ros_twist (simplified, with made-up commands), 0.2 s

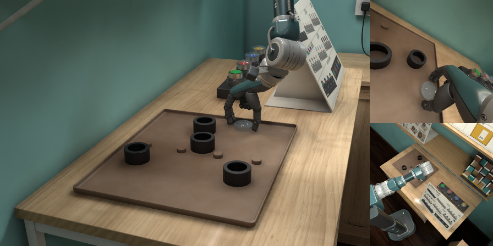R 211 -518 19, 1 -1 -100, -11 -99 1, 58, tips 15 10 125, 24 83 126, 7 83 125, -10 40 66, -21 39 60. Base. Camera 1167 64 494, -71 -58 -39, -62 78 -3

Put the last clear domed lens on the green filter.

twist: {linear: {x: 0.000, y: 0.000, z: 0.000}, angular: {x: 0.00, y: 0.00, z: 0.00}}
gripper: {position: 0.050}
thumb: {thumb_x: 0.000, thumb_y: 0.029, thumb_z: 0.000}
index: {index_x: 0.000, index_y: -0.021, index_z: 0.000}
middle: {middle_x: 0.000, middle_y: -0.026, middle_z: 0.000}
ring: {ring_x: 0.000, ring_y: 0.000, ring_z: 0.000}
little: {little_x: 0.000, little_y: 0.000, little_z: 0.000}
cmd_vel: {linear: {x: 0.000, y: 0.000}, angular: {z: 0.00}}
